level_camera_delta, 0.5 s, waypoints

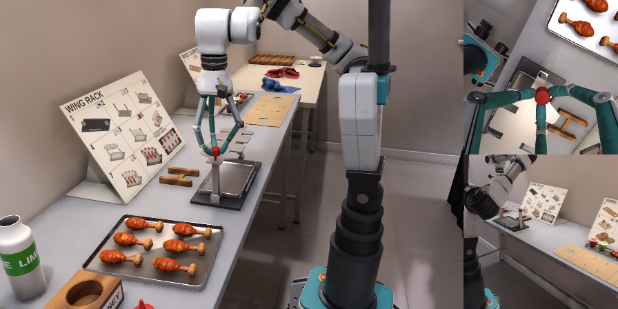R -39 386 849, 0 100 0, -96 0 28, 17, tips 0 -14 199, 16 10 199, -11 7 198. Base. Camera 1399, 0 43 90, 100 0 0

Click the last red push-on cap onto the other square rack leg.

R500511500499500500485t501516494i476483489m516493494
